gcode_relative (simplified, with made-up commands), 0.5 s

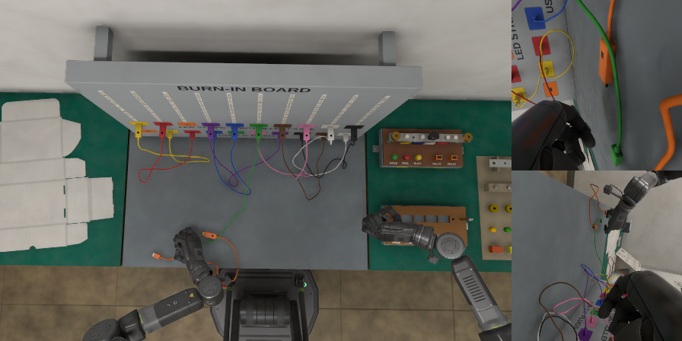R 410 -294 163, 73 34 -59, -43 90 0, 16, tips 17 25 106, 17 69 108, 7 44 74, -10 40 66, -21 39 60. L 301 308 25, 13 80 -59, -99 16 0, 17, tips 16 -24 107, 17 -69 107, 6 -43 75, -10 -40 66, -22 -39 60. Base. Camera 384 61 1275, 13 -1 -99, 1 -100 1

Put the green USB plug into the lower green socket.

T2 G91 G1 X0.1 Y-0.2 Z-16.1 A-0.4 B0.0 C-1.0 S9.2
T2 M100 (thumb) 1.0 -5.1 0.0
T2 M100 (index) 0.1 4.2 0.9
